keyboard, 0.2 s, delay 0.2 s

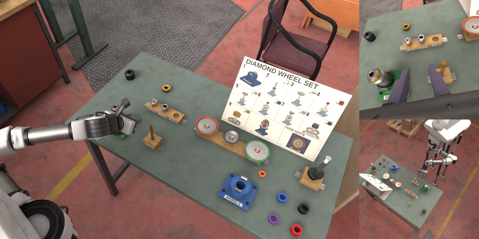R -174 830 646, 34 66 67, 88 2 -47, 36. Base. Camera 1007, 0 79 61, 100 0 0

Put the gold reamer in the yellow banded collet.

> d14 f19 s2 q1
